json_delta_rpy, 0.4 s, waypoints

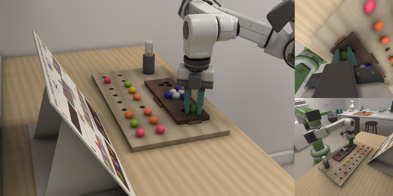R 727 206 44, 0 0 -100, 96 -29 0, 23. Camera 954 1120 532, -10 -89 -44, -99 10 1

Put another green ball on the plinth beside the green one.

{"arm": {"position": {"x": 0.2, "y": -0.1, "z": -1.2}, "grip": 0.37}}
